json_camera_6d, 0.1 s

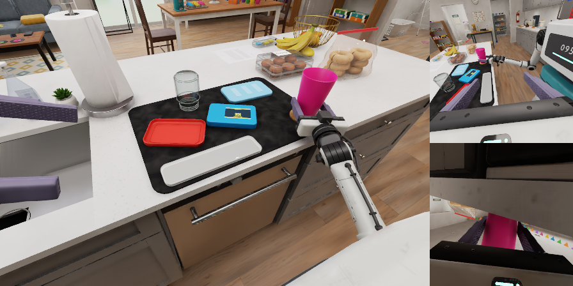R 325 -145 697, 6 -68 74, -100 -4 4, 81. L -190 0 239, 88 4 48, 35 62 -70, 128. Camera 436, 0 -72 -69
{"right": {"position": [0.325, -0.145, 0.697], "rotation": [-0.002, 0.736, 0.677, -0.998, -0.039, 0.040], "gripper": 0.081}, "left": {"position": [-0.190, 0.000, 0.239], "rotation": [0.325, -0.781, -0.534, 0.351, 0.624, -0.698], "gripper": 0.128}}

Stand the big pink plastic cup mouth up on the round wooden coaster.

{"right": {"position": [0.325, -0.144, 0.697], "rotation": [-0.001, 0.737, 0.676, -0.998, -0.039, 0.040], "gripper": 0.121}, "left": {"position": [-0.189, 0.000, 0.239], "rotation": [0.325, -0.781, -0.534, 0.351, 0.623, -0.699], "gripper": 0.128}}
